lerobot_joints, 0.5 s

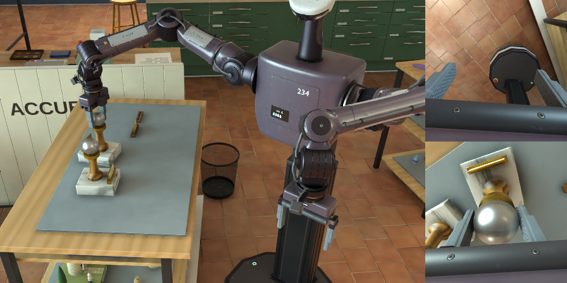R joints -1 110 -25 70 -72 27 150, 316 -690 173, 0 0 -100, -99 -17 0, 57. L joints 139 39 -132 104 -74 33 146, 479 229 270, 0 0 -100, 0 -100 0, 110. Torso joints 796. Base. Camera 1243 510 1031, -68 -49 -54, -59 80 2
{"right_j1.pos": -0.6, "right_j2.pos": 109.7, "right_j3.pos": -25.4, "right_j4.pos": 70.2, "right_j5.pos": -71.9, "right_j6.pos": 27.2, "right_j7.pos": 150.4, "right_grip.pos": 52, "left_j1.pos": 138.7, "left_j2.pos": 39.0, "left_j3.pos": -132.3, "left_j4.pos": 104.5, "left_j5.pos": -73.5, "left_j6.pos": 32.8, "left_j7.pos": 146.4, "left_grip.pos": 100, "t1.pos": 795.8, "forward.pos": 0.0, "left.pos": 0.0, "turn_left.pos": 0.0}

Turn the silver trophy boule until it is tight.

{"right_j1.pos": -3.2, "right_j2.pos": 112.9, "right_j3.pos": -28.2, "right_j4.pos": 72.4, "right_j5.pos": -66.2, "right_j6.pos": 31.1, "right_j7.pos": 130.2, "right_grip.pos": 59, "left_j1.pos": 138.7, "left_j2.pos": 39.1, "left_j3.pos": -132.4, "left_j4.pos": 104.6, "left_j5.pos": -73.4, "left_j6.pos": 32.6, "left_j7.pos": 146.4, "left_grip.pos": 100, "t1.pos": 796.7, "forward.pos": -0.2, "left.pos": 0.0, "turn_left.pos": 0.0}
